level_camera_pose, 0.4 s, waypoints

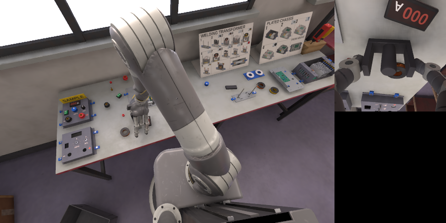R -190 793 397, -30 94 -16, 46 0 -89, 74, tips 0 -52 176, 30 98 175, 0 45 177, -30 97 175. Base. Camera 852, 0 87 50, 100 0 0
R452698349470594484546500411074t500500500i500500500m500500500r500500500 B500500500

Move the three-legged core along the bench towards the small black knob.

R459685351470594484546499411059t500522497i500497501m500470493r500498501
